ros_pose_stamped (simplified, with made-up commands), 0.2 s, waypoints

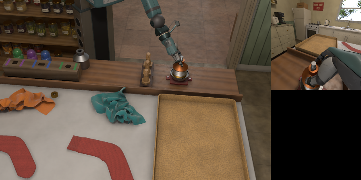R 792 9 139, 36 44 -82, 77 -63 0, 42, tips 15 8 124, 15 86 126, 6 44 74. Base. Camera 1662 -960 1163, -57 43 -70, 60 80 0
pose: {position: {x: 0.7922, y: 0.0093, z: 0.1394}, orientation: {x: -0.862, y: -0.408, z: -0.272, w: 0.129}}
gripper: {position: 0.0419}
thumb: {thumb_x: 0.0155, thumb_y: 0.0078, thumb_z: 0.1243}
index: {index_x: 0.0150, index_y: 0.0857, index_z: 0.1257}
middle: {middle_x: 0.0063, middle_y: 0.0437, middle_z: 0.0737}
base: {forward: 0.0000, left: 0.0000, turn_left: 0.000}

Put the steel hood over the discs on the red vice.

pose: {position: {x: 0.7922, y: 0.0093, z: 0.1563}, orientation: {x: -0.861, y: -0.411, z: -0.269, w: 0.131}}
gripper: {position: 0.0423}
thumb: {thumb_x: 0.0154, thumb_y: 0.0079, thumb_z: 0.1244}
index: {index_x: 0.0149, index_y: 0.0860, index_z: 0.1256}
middle: {middle_x: 0.0057, middle_y: 0.0437, middle_z: 0.0741}
base: {forward: -0.0003, left: 0.0000, turn_left: 0.000}
